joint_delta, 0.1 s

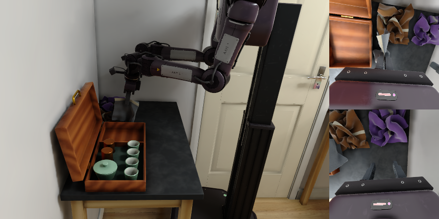R joints 7 -3 -7 87 8 -85 -13, 525 -169 133, 17 4 -98, 20 -98 0, 50. L joints 8 -5 -19 85 -3 -82 33, 512 47 134, 19 -11 -98, 18 -97 14, 3. Torso joints 944. Base. Camera 225 1113 600, 9 -91 -41, -99 -13 6

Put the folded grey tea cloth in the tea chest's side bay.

L490490539494480507477501
